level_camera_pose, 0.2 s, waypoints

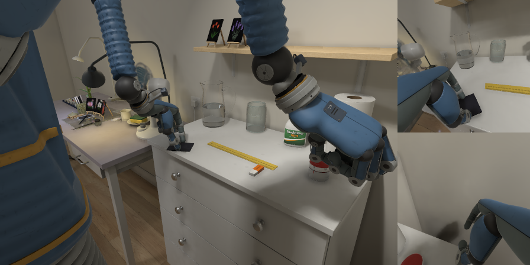R 334 332 508, 25 93 25, 70 0 -72, 24, tips 29 40 176, 31 109 178, 11 70 119, -19 64 106. L -102 436 929, 31 95 -8, -22 -1 -97, 24, tips 26 -41 198, 27 -112 200, 11 -71 102, -19 -68 90. Camera 463, -2 40 92, 100 5 0
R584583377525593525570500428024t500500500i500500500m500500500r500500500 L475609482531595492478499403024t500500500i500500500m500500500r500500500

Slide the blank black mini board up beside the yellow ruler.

Rt500499500r500500499 L486609473530595487462499408009t500493499i501506499
